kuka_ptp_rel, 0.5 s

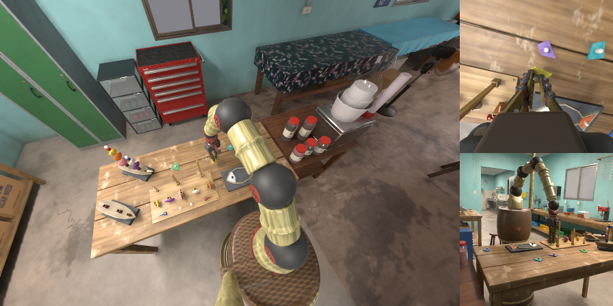R joints -14 38 30 80 1 32 -11, 638 154 98, 1 1 -100, 41 -91 -1, 12. Torso joints 346. Base. Camera 50 178 1025, 54 -13 -83, -23 -97 0

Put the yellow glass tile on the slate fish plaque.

PTP_REL {A1 7.81, A2 -8.03, A3 4.91, A4 10.32, A5 -0.33, A6 -7.22, A7 46.01}
GRIP(0.5)
